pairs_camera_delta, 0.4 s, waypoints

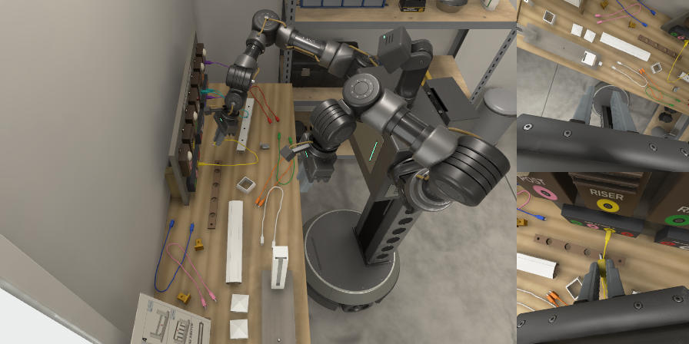R -159 -122 1471, -38 68 62, -44 -73 53, 12. L 110 24 929, -20 60 77, -16 -80 58, 26. Base. Camera 2101, 0 -59 -81

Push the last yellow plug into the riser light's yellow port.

R: position x=-28 y=+7 z=-16 rotation rx=+0.2 ry=+14.5 rz=+18.5 grip=-12 | L: position x=+0 y=+0 z=+0 | base forward=+0 left=+0 turn_left=+0.0
